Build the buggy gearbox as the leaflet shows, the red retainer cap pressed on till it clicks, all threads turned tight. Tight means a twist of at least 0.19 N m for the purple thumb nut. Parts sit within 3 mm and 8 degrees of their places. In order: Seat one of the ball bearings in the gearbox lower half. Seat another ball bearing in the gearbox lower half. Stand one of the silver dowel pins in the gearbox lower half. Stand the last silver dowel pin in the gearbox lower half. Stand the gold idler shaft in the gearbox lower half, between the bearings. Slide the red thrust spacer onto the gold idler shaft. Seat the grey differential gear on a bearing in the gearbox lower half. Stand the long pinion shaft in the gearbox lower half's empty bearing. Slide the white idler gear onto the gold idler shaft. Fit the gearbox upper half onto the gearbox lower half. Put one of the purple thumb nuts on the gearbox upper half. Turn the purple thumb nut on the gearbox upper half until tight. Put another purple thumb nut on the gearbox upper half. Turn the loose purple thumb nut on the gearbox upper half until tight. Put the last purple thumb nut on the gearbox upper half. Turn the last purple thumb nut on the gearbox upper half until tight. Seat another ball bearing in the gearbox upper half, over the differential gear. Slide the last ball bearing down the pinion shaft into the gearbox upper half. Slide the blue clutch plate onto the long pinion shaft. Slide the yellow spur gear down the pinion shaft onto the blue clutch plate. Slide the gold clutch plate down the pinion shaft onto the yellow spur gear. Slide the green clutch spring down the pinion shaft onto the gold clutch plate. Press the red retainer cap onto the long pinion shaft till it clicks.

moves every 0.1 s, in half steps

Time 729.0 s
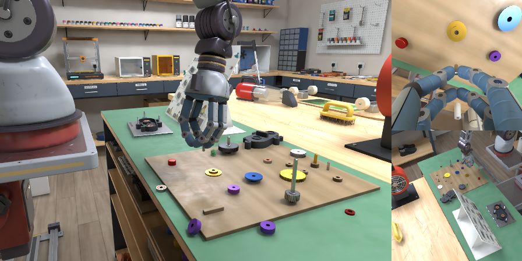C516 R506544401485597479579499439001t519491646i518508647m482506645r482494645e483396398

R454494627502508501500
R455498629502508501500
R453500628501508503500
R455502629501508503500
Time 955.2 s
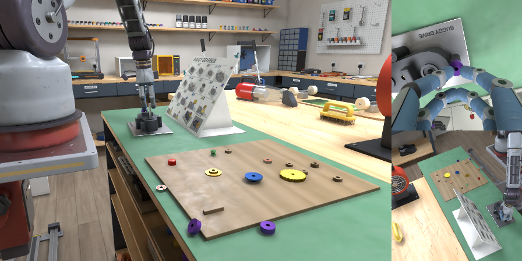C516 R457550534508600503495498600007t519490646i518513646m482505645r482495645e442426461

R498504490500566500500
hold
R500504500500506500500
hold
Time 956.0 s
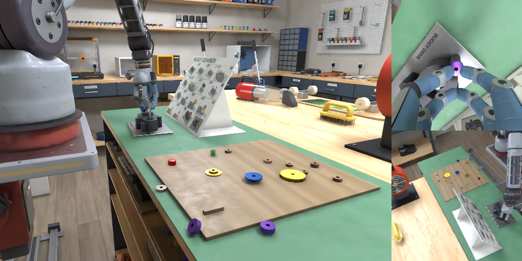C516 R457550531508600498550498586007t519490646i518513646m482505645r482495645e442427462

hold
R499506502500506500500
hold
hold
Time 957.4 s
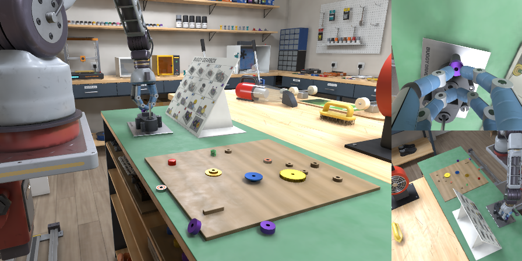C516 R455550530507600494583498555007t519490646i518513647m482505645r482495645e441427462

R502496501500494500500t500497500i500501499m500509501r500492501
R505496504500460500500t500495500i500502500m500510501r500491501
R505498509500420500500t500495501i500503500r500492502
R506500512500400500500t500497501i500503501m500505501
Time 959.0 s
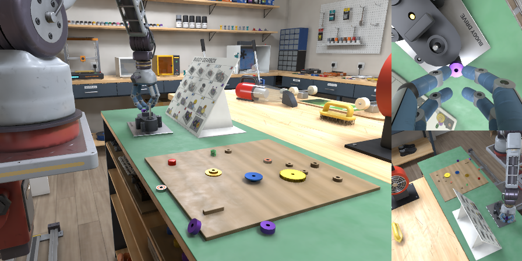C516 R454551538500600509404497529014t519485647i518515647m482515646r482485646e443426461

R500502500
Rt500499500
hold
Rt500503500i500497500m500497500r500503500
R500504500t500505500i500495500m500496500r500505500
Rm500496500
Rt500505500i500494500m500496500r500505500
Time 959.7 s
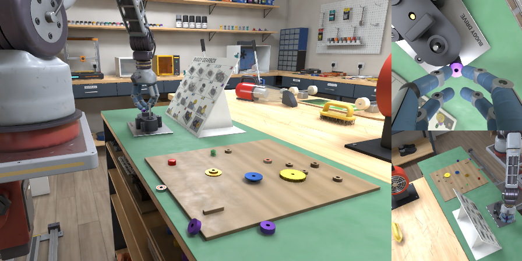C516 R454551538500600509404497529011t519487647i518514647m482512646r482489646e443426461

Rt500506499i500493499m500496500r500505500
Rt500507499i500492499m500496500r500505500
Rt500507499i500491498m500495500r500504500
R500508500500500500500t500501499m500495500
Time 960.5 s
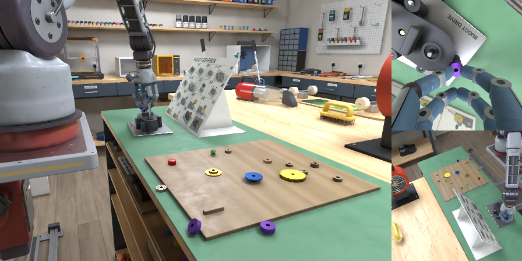C516 R455550537503600508420497560008t518489647i518513648m482506646r482496646e443426461

R503508499501518498500m500466476
hold
Rr500534476
hold
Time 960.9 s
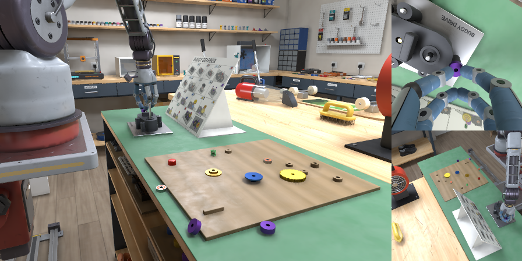C516 R455550537504600508425497566008t517489647i518513648m482506645r482496646e443426461

R504508497500522500500
R505508494500564500500
R506508492501578498500
R503508495501548498500
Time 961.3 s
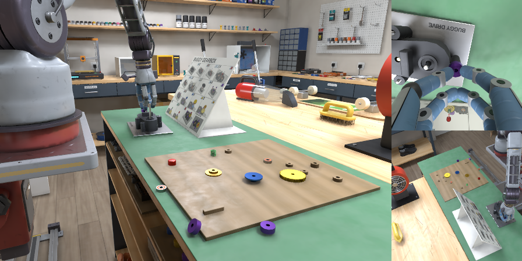C516 R456550536506600506454497589008t516488647i518513648m482506645r482496646e442426461

R502508496500518500500
hold
hold
R502508496499524497500
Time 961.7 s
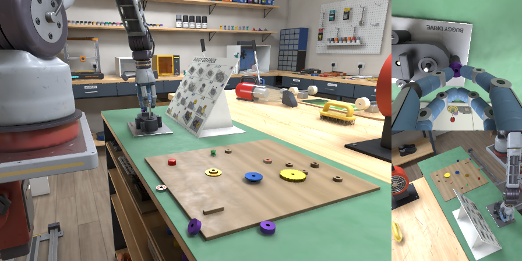C516 R456550535506600506457497590008t516489647i518513648m482506645r482496646e442426461

R501508494499542497500
R500508496499534497500
R501508498500516500500
hold
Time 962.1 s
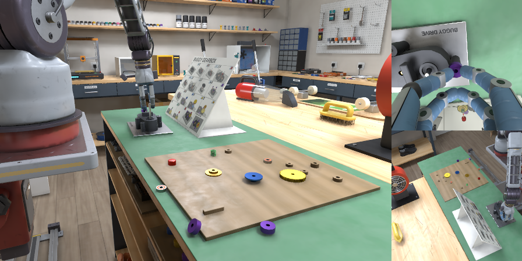C516 R456550535507600505474497597008t515489647i518513648m482506645r482496646e442426461

hold
R502508496498526499500
R501508494498546499500
R500508496501538498500
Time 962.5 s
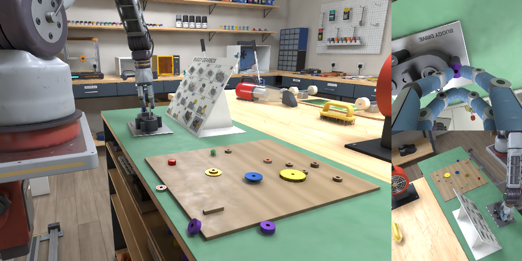C516 R456550534508600503492498600007t516489647i518512647m482506645r482496646e442426461

hold
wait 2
R500502500t502526485i500463477m500470480r500530479
R500498500t502515492i500478488m500484491r500515490
Rt502501498i500496497m500502499r500496499
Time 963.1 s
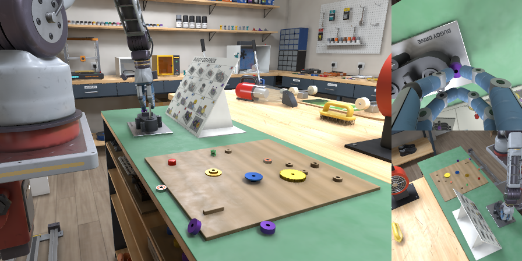C516 R456550534508600503496497600007t516489647i518512647m482506645r482495645e441426461

R500498500500494500500t501496499i500503499m500509501r500489501
R502498505500460500500t502495500
R502498510500420500500t502495501i500504500
R500500513500400500500t501498501i500502500
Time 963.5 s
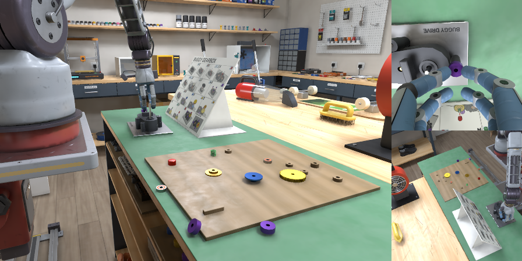C516 R456550535507600506459497591015t518484647i518515647m482514646r482486646e442426461

R494500513500396500500t501500500
R490504511500394500500t500501500
R489506508500400500500
R496504505500436500500
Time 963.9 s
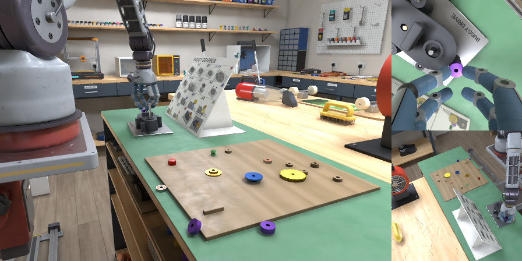C516 R454551537502600509409498542014t519485647i518516646m482515646r482485647e443426461

R499502502
Ri500499500
hold
Rt500502500m500499500r500502500
Rt500505500i500495500m500496500r500505500
R497504501502500501500
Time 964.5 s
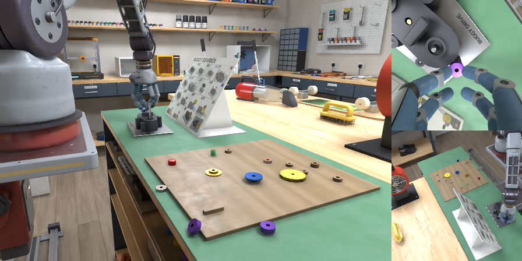C516 R454551538501600509408498538012t519487647i518515647m482513646r482488647e443426461

Rt500506500m500496500r500505500
Rt500507499i500494499m500496500r500505500
Rt500507499i500494499m500496500r500505500
R500508500500500500500t500502499i500499499m500495500r500505500
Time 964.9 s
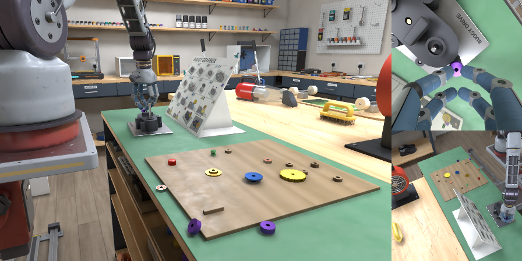C516 R454550538501600509407497538008t519489648i518514647m482508647r482494647e443426461

Rm500495500
R500508500500504500500t500512495i500484493m500487494r500513493
R501506498500530500500t500521489i500470485m500475484r500526483
R504506497500552500500t500529483i500460475m500466475r500535474
R504506497500540500500
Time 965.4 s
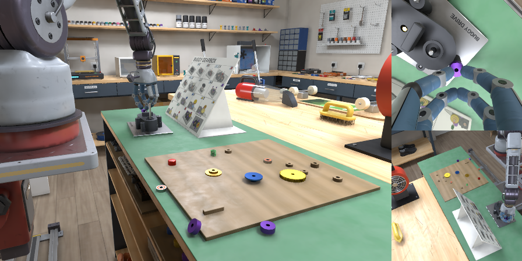C516 R455550537502600508416498554008t517489647i518513647m482505645r482496646e443426461

R501506498502518501500r500533476
hold
hold
R501506498500526500500
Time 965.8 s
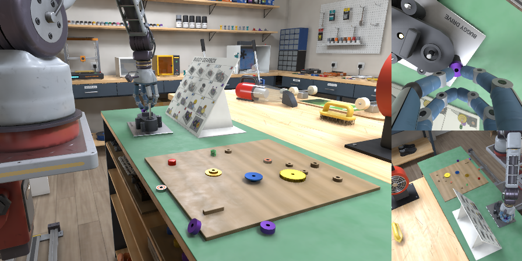C516 R455550537503600509420497560007t516490647i518513647m482505645r482496645e443426461

R504506497500548500500
R502506496500538500500
hold
hold
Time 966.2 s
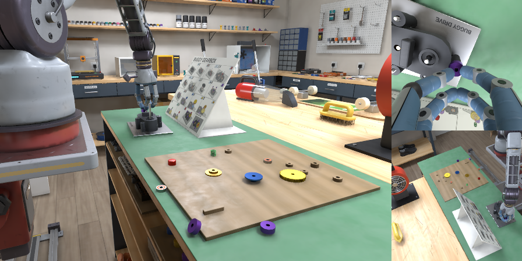C516 R456550537504600508435497576007t515490647i518513647m482505645r482496645e443426461

hold
R498506499500504500500t502525486i500465479m500471481r500529480
Rt502511493i500482490m500488492r500512492
Rt502494499i500502499m500510500r500490500
Rt502488500i500510500m500517501r500482501
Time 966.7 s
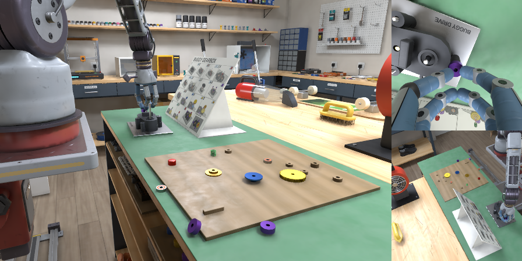C516 R456551537504600508435497576007t516489646i518512646m482507645r482494645e443426461

Rt502486501i500513501m500516502r500483502
Rt502486502i500510501
Rt502495500i500504500
Rt501501500
Rr500499500
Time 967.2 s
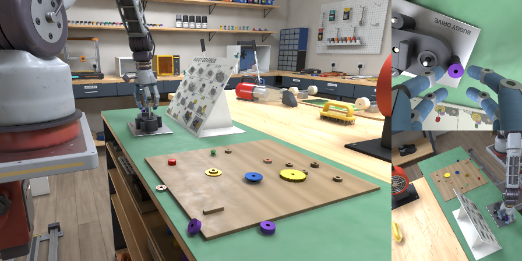C516 R456551536504600508436497577032t519475647i518523647m482522646r482478647e443426461

hold
hold
hold
R500488500
R501466498
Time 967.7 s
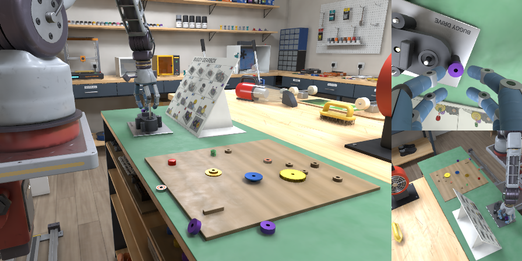C516 R456550536504600508436497577030t519477647i518523646m482522646r482477647e443426461

R509442482500504500500
R524428450501512498500
R541434415499520497500
R552454388498524499500
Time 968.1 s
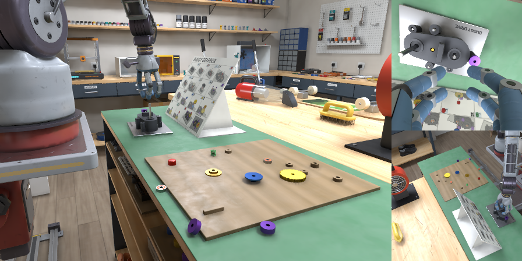C516 R462536524506600507444497583030t519477647i518523646m482522646r482477647e444414451

R559474373500528500500
R561486365500530500500
R561494365498534499500
R563498366496536498500
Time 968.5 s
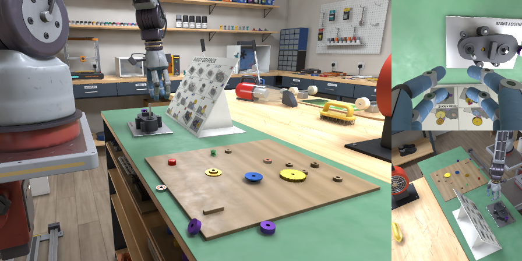C516 R474534496508600506464497593030t519477647i518523646m482522646r482477647e449401435

R561498365498538499500
R562500363498540499500
R560500362498542499500
R561500365497542496500
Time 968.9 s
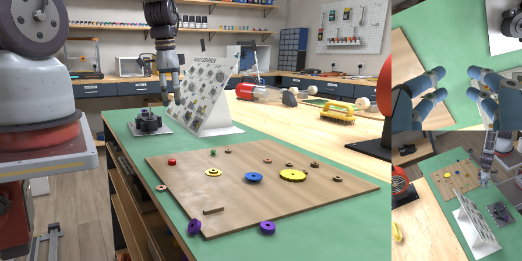C516 R487534467509599503493497600030t519477647i518523646m482522646r482477647e455393421

R559500364497542496500
R558500366496544498500
R559498364496544498500
R560498367498544499500
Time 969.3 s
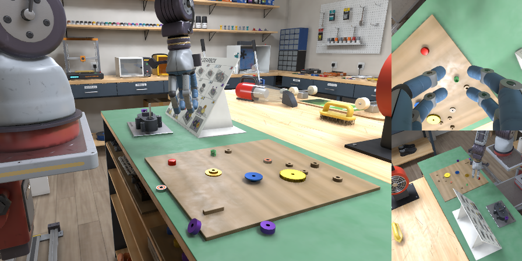C516 R500534438511599499524498597030t519477647i518523646m482522646r482477647e461389407

R558500366498544499500
R558500366496544498500
R558500366496544498500
R559498364496542498500
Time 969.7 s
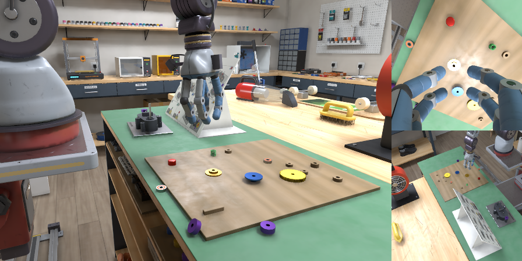C516 R510534413510599496550499587030t519477647i518523646m482522646r482477647e467387394

R560498367496542498500
R560500367496540498500
R560504367496538498500
R560506367496536498500
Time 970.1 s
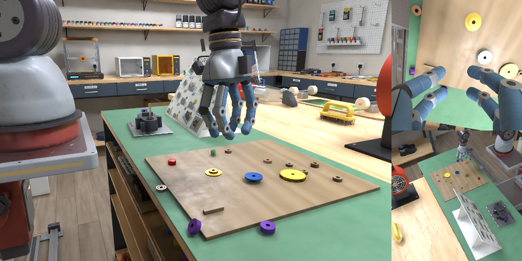C516 R523534381509599492575499566030t519477647i518523646m482522646r482477647e473388382

R559516369496534500500
R560532371496532500500
R553554386496528498500
R543574407496522498500
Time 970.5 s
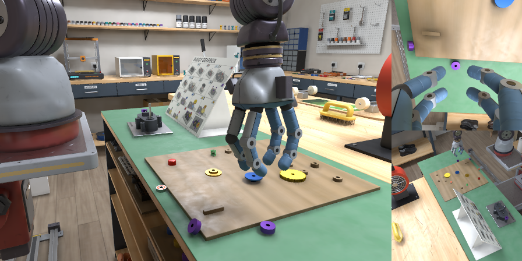C516 R534543356506599489588500548030t519477647i518523646m482522646r482477647e486394369

R530580439498518499500
R518570468498512499500
R508548488498506499500
R504522497498502499500
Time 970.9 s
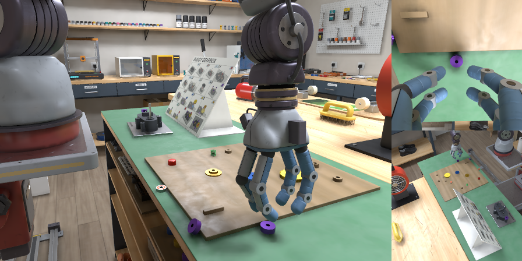C516 R536555350505599488591500541030t519477647i518523646m482522646r482477647e499404363

hold
R502500501
hold
R502506501
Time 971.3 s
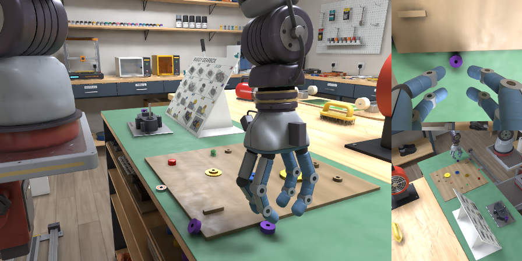C516 R537555349506599487591500541030t519477647i518523646m482522646r482477647e500405363

R500516500
R500528500
R500538500
R501538498
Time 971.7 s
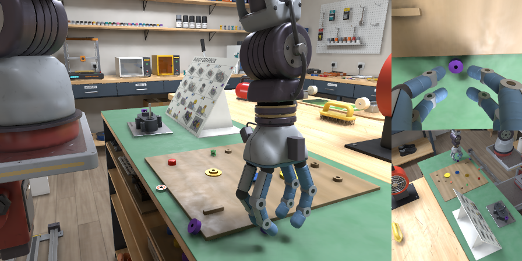C516 R537562349506599487591500541030t519477647i518523646m482522646r482477647e504409362

R500530500
R502518501
hold
hold
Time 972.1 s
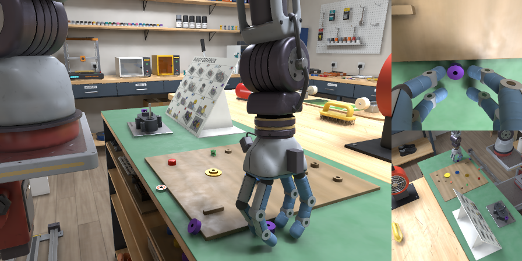C516 R537565349506599487591500541030t519477647i518523646m482522646r482477647e507412362

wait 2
Rt500502500i500499500m500499500r500502500
Rt500505500i500495500m500495500r500505500
Rt500508500i500492500m500492500r500508500
Rt500510500i500489500m500490500r500510500
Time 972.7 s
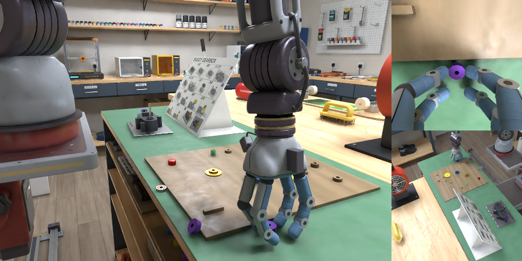C516 R537565349506599487591500541020t519482647i518519647m482517647r482483647e507412362

Rt500505500i500495500m500495500r500505500
Rt500499499i500501499m500495500r500505500
Rt500505497i500493497m500497498r500503498
Rt500509496i500487495m500492496r500508496
